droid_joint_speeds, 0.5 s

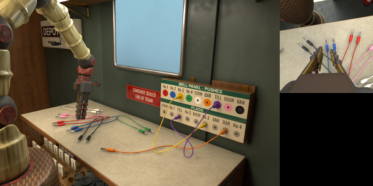R joints -46 8 34 94 8 55 -152, 343 376 93, -20 -5 -98, -23 97 0, 28. Torso joints 190. Base. Camera 156 -710 486, 43 87 -25, 90 -44 1

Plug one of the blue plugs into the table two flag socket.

[-0.01, 0.01, 0.01, 0.00, 0.00, -0.02, 0.00, 0.79, 0.000, 0.000, 0.000, 0.000]
